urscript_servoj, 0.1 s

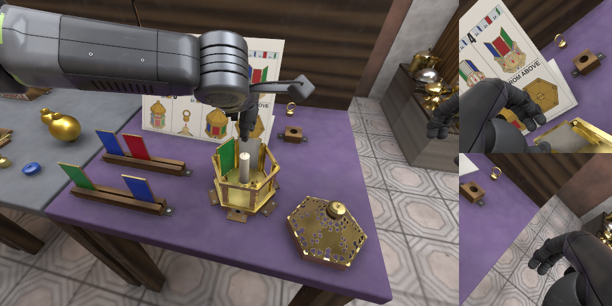R joints 142 71 -104 116 -94 79 -135, 490 -316 204, 0 0 -100, 100 1 0, 48, tips 15 15 125, 23 78 126, 6 79 126, -10 40 66, -21 39 60. L joints 134 22 -111 103 75 -64 80, 568 19 149, 8 -2 -100, -99 12 -8, 19, tips 15 -30 124, 23 -64 125, 6 -64 125, -10 -40 66, -22 -39 59. Torso joints 151. Base. Head 6 32. Camera 191 7 450, 71 10 -70, 11 -99 -3
servoj([2.4796, 1.2382, -1.8201, 2.0242, -1.6460, 1.3794, -2.3583]) # right
rq_move(127) # right
set_thumb([0.015, 0.015, 0.125]) # right
set_index([0.023, 0.078, 0.126]) # right
set_middle([0.006, 0.079, 0.126]) # right
set_ring([-0.010, 0.040, 0.066]) # right
set_little([-0.021, 0.039, 0.060]) # right
servoj([2.3338, 0.3869, -1.9320, 1.7924, 1.3064, -1.1103, 1.3959]) # left
rq_move(204) # left
set_thumb([0.015, -0.030, 0.124]) # left
set_index([0.023, -0.064, 0.125]) # left
set_middle([0.006, -0.064, 0.125]) # left
set_ring([-0.010, -0.040, 0.066]) # left
set_little([-0.022, -0.039, 0.059]) # left
set_torso([0.151])
set_base([0.000, 0.000, 0.0000])
set_head([0.1133, 0.5603])

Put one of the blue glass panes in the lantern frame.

servoj([2.4782, 1.2372, -1.8209, 2.0246, -1.6471, 1.3784, -2.3567]) # right
rq_move(126) # right
set_index([0.023, 0.079, 0.126]) # right
set_little([-0.021, 0.039, 0.059]) # right
servoj([2.3831, 0.5221, -1.9273, 1.9153, 1.3405, -1.1399, 1.3550]) # left
rq_move(205) # left
set_middle([0.007, -0.064, 0.126]) # left
set_base([0.000, 0.000, 0.0003])
set_head([0.1143, 0.5619])
